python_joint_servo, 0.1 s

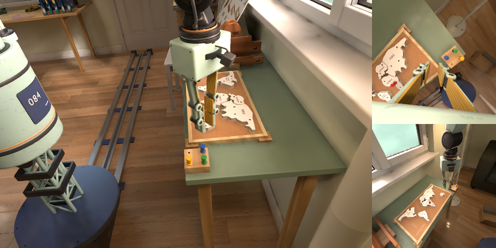R joints 13 48 117 3 15 33, 689 -154 93, 0 1 -100, -76 -65 -1, 28. Torso joints 168. Camera 660 -680 504, -4 78 -62, 99 -3 -10
arm.servo_j([0.235, 0.844, 2.043, 0.051, 0.258, 0.583])
arm.gripper.move(0.028)
torso.move(0.168)

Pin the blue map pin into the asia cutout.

arm.servo_j([0.289, 0.845, 2.048, -0.002, 0.245, 0.599])
